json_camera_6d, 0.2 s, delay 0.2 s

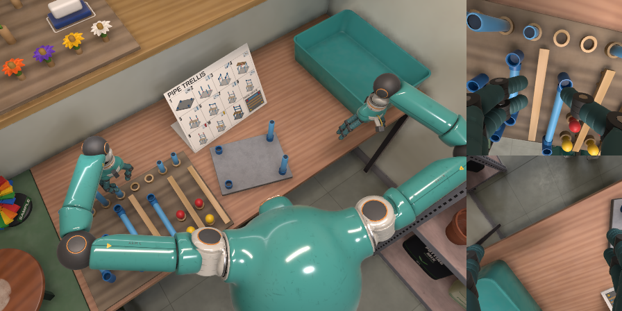R 445 -88 1170, 2 48 88, -98 16 -7, 126, tips 0 -75 146, 12 74 147, -12 74 147. L -396 94 1185, 2 49 87, 73 -60 32, 34, tips 0 26 146, 12 -25 146, -12 -25 146. Base. Camera 2093, -3 -48 -88
{"right": {"position": [0.445, -0.088, 1.170], "rotation": [0.175, 0.862, -0.476, -0.984, 0.164, -0.065], "gripper": 0.126, "thumb": [0.000, -0.075, 0.146], "index": [0.012, 0.074, 0.147], "middle": [-0.012, 0.074, 0.147]}, "left": {"position": [-0.396, 0.094, 1.185], "rotation": [-0.681, -0.628, 0.376, 0.732, -0.601, 0.321], "gripper": 0.034, "thumb": [0.000, 0.026, 0.146], "index": [0.012, -0.025, 0.146], "middle": [-0.012, -0.025, 0.146]}, "base": [0.000, 0.000, 0.000]}

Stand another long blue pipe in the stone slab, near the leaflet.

{"right": {"position": [0.445, -0.088, 1.170], "rotation": [0.175, 0.862, -0.476, -0.984, 0.164, -0.065], "gripper": 0.126, "thumb": [0.000, -0.075, 0.146], "index": [0.012, 0.074, 0.147], "middle": [-0.012, 0.074, 0.147]}, "left": {"position": [-0.486, 0.113, 1.183], "rotation": [-0.696, -0.616, 0.369, 0.717, -0.612, 0.333], "gripper": 0.035, "thumb": [0.000, 0.026, 0.146], "index": [0.012, -0.025, 0.146], "middle": [-0.012, -0.025, 0.146]}, "base": [0.000, 0.000, 0.000]}
